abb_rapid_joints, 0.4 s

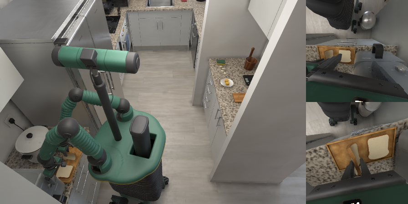R joints -20 53 23 100 -54 25 72, 469 111 1000, 21 11 -97, -18 98 7, 23. L joints 44 2 20 141 5 29 -28, 336 305 1153, 14 0 -99, 0 100 0, 110. Torso joints 832. Base. Camera -437 588 2352, 22 -63 -74, -96 -27 -5
T_ROB_R: MoveAbsJ [-20.5,52.9,23.4,99.7,-54.2,24.6,72.2], vmax, fine, tool0;
T_ROB_R: g_MoveTo 22.8;
T_ROB_L: MoveAbsJ [44.1,2.5,20.2,141.3,5.0,29.1,-28.3], vmax, fine, tool0;
T_ROB_L: g_MoveTo 110.0;
Set_torso [831.7];
Set_base [0.0,0.0,0.0];

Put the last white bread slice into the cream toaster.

T_ROB_R: MoveAbsJ [-23.7,52.7,22.9,100.4,-63.7,27.0,83.5], vmax, fine, tool0;
T_ROB_R: g_MoveTo 17.8;
T_ROB_L: MoveAbsJ [44.2,2.2,20.1,141.3,5.3,29.3,-28.7], vmax, fine, tool0;
Set_torso [830.8];
Set_base [0.0,-0.2,0.0];
